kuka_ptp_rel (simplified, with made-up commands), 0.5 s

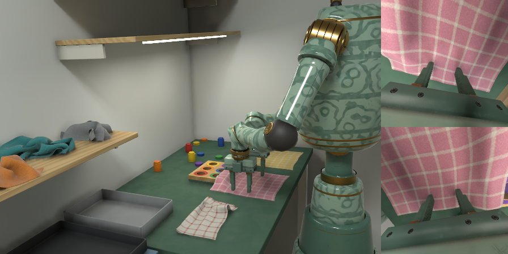R joints 14 -5 -47 80 149 112 101, 318 16 13, 0 0 -100, 100 -1 0, 50. L joints 19 34 -55 100 63 -99 -10, 321 189 13, 0 0 -100, -100 1 0, 50. Torso joints 460. Base. Camera -101 1443 579, 43 -87 -24, -90 -43 -5

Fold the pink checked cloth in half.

R: PTP_REL {A1 0.01, A2 -0.12, A3 0.15, A4 -0.26, A5 -0.01, A6 -0.38, A7 0.05}
R: GRIP(45.6)
L: PTP_REL {A1 0.04, A2 -0.06, A3 -0.07, A4 -0.14, A5 -0.16, A6 -0.01, A7 -0.08}
L: GRIP(46.6)
